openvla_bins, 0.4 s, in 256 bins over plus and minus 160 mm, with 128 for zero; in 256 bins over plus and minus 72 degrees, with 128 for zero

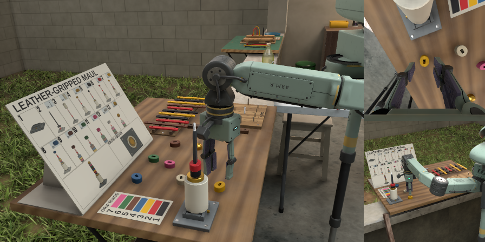R 94 119 830, 4 92 38, -78 -21 59, 43. Base. Camera 492, -4 -92 -38

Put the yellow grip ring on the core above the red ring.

129 150 138 128 124 126 92 128 128 128
